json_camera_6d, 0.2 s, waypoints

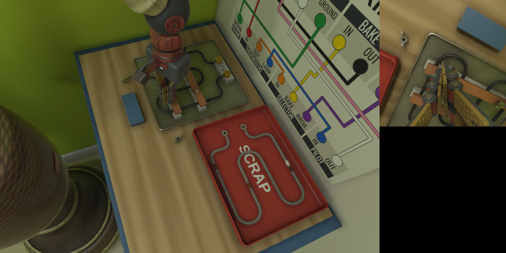R -57 -81 657, -6 44 89, -78 -58 23, 0. Camera 651, 7 -44 -89
{"arm": {"position": [-0.057, -0.081, 0.657], "rotation": [-0.619, 0.687, -0.382, -0.783, -0.577, 0.231], "gripper": 0.000}}

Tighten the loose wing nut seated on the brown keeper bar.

{"arm": {"position": [-0.049, -0.104, 0.669], "rotation": [-0.617, 0.687, -0.385, -0.784, -0.577, 0.228], "gripper": 0.033}}
